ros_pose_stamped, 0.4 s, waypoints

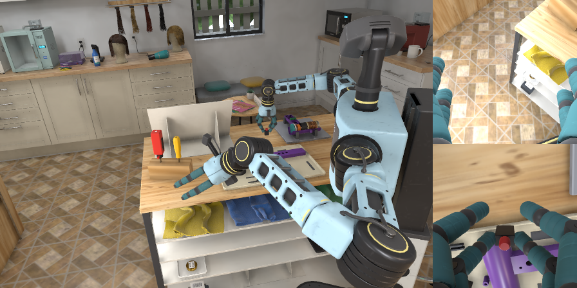R 438 -522 111, 6 -12 -99, -94 -34 -2, 29, tips 19 -23 131, 19 22 131, -19 17 133, -19 -17 133. L 463 276 316, 75 -25 -61, -32 -95 0, 112, tips 19 66 131, 19 -66 131, -19 -66 131, -19 66 131. Base. Camera 150 930 793, 32 -83 -46, -94 -33 -6
right_pose: {position: {x: 0.4377, y: -0.5217, z: 0.1108}, orientation: {x: 0.817, y: -0.573, z: 0.061, w: 0.032}}
right_gripper: {position: 0.0289}
right_thumb: {thumb_x: 0.0186, thumb_y: -0.0227, thumb_z: 0.1311}
right_index: {index_x: 0.0186, index_y: 0.0224, index_z: 0.1308}
right_middle: {middle_x: -0.0186, middle_y: 0.0166, middle_z: 0.1332}
right_ring: {ring_x: -0.0186, ring_y: -0.0168, ring_z: 0.1335}
left_pose: {position: {x: 0.4629, y: 0.2762, z: 0.3157}, orientation: {x: 0.885, y: -0.144, z: 0.438, w: 0.072}}
left_gripper: {position: 0.1117}
left_thumb: {thumb_x: 0.0186, thumb_y: 0.0660, thumb_z: 0.1311}
left_index: {index_x: 0.0186, index_y: -0.0661, index_z: 0.1310}
left_middle: {middle_x: -0.0186, middle_y: -0.0661, middle_z: 0.1310}
left_ring: {ring_x: -0.0186, ring_y: 0.0661, ring_z: 0.1310}
base: {forward: 0.0000, left: 0.0000, turn_left: 0.000}

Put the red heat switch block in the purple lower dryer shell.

right_pose: {position: {x: 0.3719, y: -0.6409, z: 0.1260}, orientation: {x: 0.822, y: -0.565, z: 0.060, w: 0.034}}
right_gripper: {position: 0.0290}
right_thumb: {thumb_x: 0.0186, thumb_y: -0.0230, thumb_z: 0.1311}
right_index: {index_x: 0.0186, index_y: 0.0225, index_z: 0.1308}
right_middle: {middle_x: -0.0186, middle_y: 0.0054, middle_z: 0.1296}
right_ring: {ring_x: -0.0186, ring_y: -0.0052, ring_z: 0.1299}
left_pose: {position: {x: 0.4627, y: 0.2767, z: 0.3157}, orientation: {x: 0.885, y: -0.143, z: 0.438, w: 0.071}}
left_thumb: {thumb_x: 0.0186, thumb_y: 0.0661, thumb_z: 0.1310}
left_ring: {ring_x: -0.0186, ring_y: 0.0662, ring_z: 0.1310}
base: {forward: 0.0001, left: 0.0000, turn_left: -0.001}
